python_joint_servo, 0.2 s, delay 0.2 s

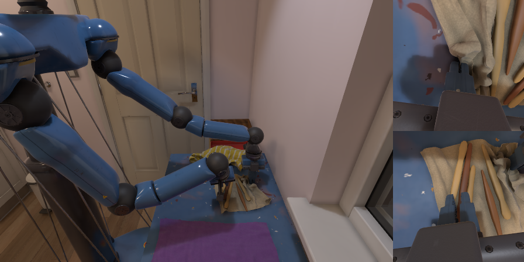R joints -19 17 90 26 -88 -73, 543 46 885, 14 51 -85, 98 5 19, 10. L joints -7 46 37 7 -82 -84, 675 115 835, 1 -12 -99, -100 0 -1, 2. Torso joints 690. Base. Camera 494 -612 1504, -7 87 -48, 100 6 -5
right.servo_j([-0.331, 0.301, 1.563, 0.451, -1.532, -1.283])
right.gripper.move(0.010)
left.servo_j([-0.121, 0.810, 0.644, 0.124, -1.434, -1.465])
left.gripper.move(0.002)
torso.move(0.690)
base.move(0.000, 0.000, 0.000)

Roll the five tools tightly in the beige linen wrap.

right.servo_j([-0.399, 0.291, 1.551, 0.429, -1.483, -1.233])
right.gripper.move(0.007)
left.servo_j([-0.120, 0.813, 0.628, 0.124, -1.424, -1.467])
left.gripper.move(0.003)
